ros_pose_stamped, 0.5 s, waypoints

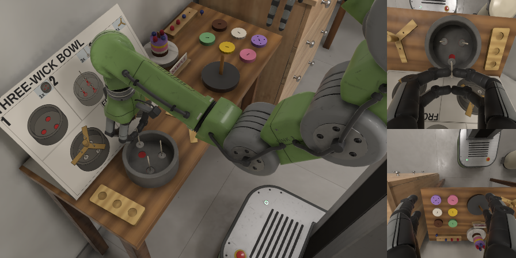R 328 -321 217, 0 0 -100, 0 100 0, 126, tips 18 -74 147, 18 74 147, -18 74 147, -18 -74 147. L 505 192 116, 0 0 -100, -3 100 0, 0, tips 18 8 131, 18 -8 131, -18 -7 130, -18 7 130. Base. Camera 146 521 793, 28 -50 -82, -86 -51 1
right_pose: {position: {x: 0.3277, y: -0.3215, z: 0.2169}, orientation: {x: 0.000, y: -1.000, z: -0.001, w: 0.001}}
right_gripper: {position: 0.1261}
right_thumb: {thumb_x: 0.0184, thumb_y: -0.0738, thumb_z: 0.1467}
right_index: {index_x: 0.0184, index_y: 0.0736, index_z: 0.1467}
right_middle: {middle_x: -0.0184, middle_y: 0.0736, middle_z: 0.1467}
right_ring: {ring_x: -0.0184, ring_y: -0.0736, ring_z: 0.1467}
left_pose: {position: {x: 0.5052, y: 0.1922, z: 0.1160}, orientation: {x: -0.014, y: 1.000, z: 0.000, w: 0.001}}
left_gripper: {position: 0.0002}
left_thumb: {thumb_x: 0.0184, thumb_y: 0.0081, thumb_z: 0.1307}
left_index: {index_x: 0.0184, index_y: -0.0081, index_z: 0.1307}
left_middle: {middle_x: -0.0184, middle_y: -0.0070, middle_z: 0.1303}
left_ring: {ring_x: -0.0184, ring_y: 0.0072, ring_z: 0.1303}
base: {forward: 0.0000, left: 0.0000, turn_left: 0.000}

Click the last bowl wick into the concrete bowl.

right_pose: {position: {x: 0.3276, y: -0.3210, z: 0.2171}, orientation: {x: 0.000, y: -1.000, z: 0.000, w: 0.001}}
left_pose: {position: {x: 0.5047, y: 0.1937, z: 0.0764}, orientation: {x: -0.018, y: 1.000, z: -0.001, w: -0.001}}
left_gripper: {position: 0.0000}
left_thumb: {thumb_x: 0.0184, thumb_y: 0.0063, thumb_z: 0.1309}
left_index: {index_x: 0.0184, index_y: -0.0055, index_z: 0.1305}
left_middle: {middle_x: -0.0184, middle_y: -0.0055, middle_z: 0.1307}
left_ring: {ring_x: -0.0184, ring_y: 0.0054, ring_z: 0.1307}
base: {forward: -0.0001, left: 0.0000, turn_left: 0.000}
